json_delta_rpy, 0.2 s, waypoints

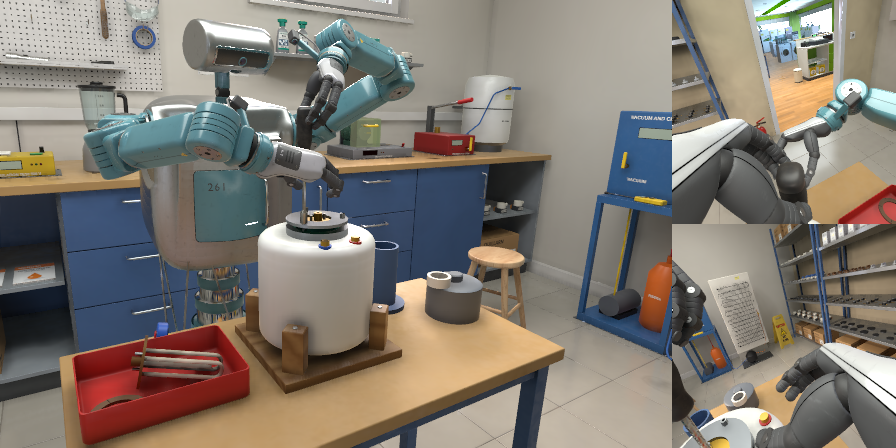R 596 -4 1091, -58 58 -57, 71 71 0, 46, tips 15 16 124, 21 77 126, 4 77 125. L 508 26 1203, -3 -52 -86, -100 7 -1, 42, tips 16 -18 124, 21 -75 125, 4 -74 125. Base. Camera 1330 -410 1243, -82 51 -26, 52 85 3

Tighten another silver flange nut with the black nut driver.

{"right": {"position": {"x": 0.5, "y": 0.1, "z": -0.1}, "thumb": {"thumb_x": 0.1, "thumb_y": -0.5, "thumb_z": -0.1}}, "left": {"position": {"x": 0.5, "y": 0.1, "z": -0.8}, "rotation": {"roll": 6.4, "pitch": -1.3, "yaw": -22.4}, "thumb": {"thumb_x": -0.2, "thumb_y": -0.3, "thumb_z": 0.0}, "index": {"index_x": 0.0, "index_y": 0.4, "index_z": -0.1}, "middle": {"middle_x": 0.1, "middle_y": 0.2, "middle_z": 0.1}}, "base": {"forward": -0.1, "left": -0.1, "turn_left": 0.0}}
